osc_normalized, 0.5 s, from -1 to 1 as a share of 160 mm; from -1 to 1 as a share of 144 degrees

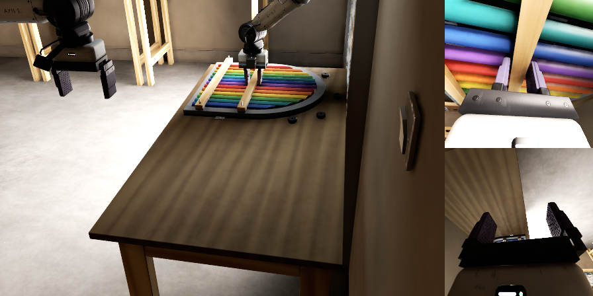R 443 74 298, 0 0 -100, 0 -100 0, 94. L -263 299 44, 0 0 -100, 0 100 0, 32. Base. Camera 1254 589 669, -83 -23 -50, -24 97 -6

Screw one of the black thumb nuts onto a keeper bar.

[0.000, 0.000, 0.000, 0.000, 0.000, 0.000, -1.00, -0.003, 0.087, 0.218, 0.000, 0.000, -0.066, 0.22, 0.000, 0.000, 0.000]
